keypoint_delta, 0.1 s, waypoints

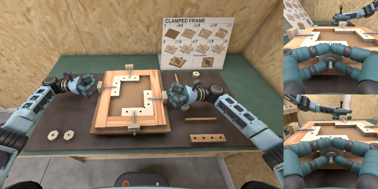R 113 427 327, -100 0 -3, -3 0 100, 0, tips 19 -6 108, 19 8 108, -19 15 109, -19 -14 109. L -213 427 392, 100 0 3, 3 0 -100, 0, tips 19 6 108, 19 -8 109, -19 -15 110, -19 14 110. Base. Head 0 52. Camera 529, 0 79 61, 100 0 0

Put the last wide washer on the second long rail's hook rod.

R500500500501501476500500523t500484501i500515501m500509500r500491500 L500499499501502478499502526t500516500i500485500m500492499r500509499 B500500500 E504501
